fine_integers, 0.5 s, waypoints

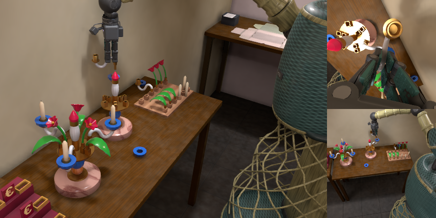R 897 -71 291, -2 0 -100, 24 -97 0, 11. Base. Camera 726 1263 885, -4 -85 -53, -100 0 8
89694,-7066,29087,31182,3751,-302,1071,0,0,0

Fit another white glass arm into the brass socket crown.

92042,4330,28201,30381,8282,37,0,2,0,3
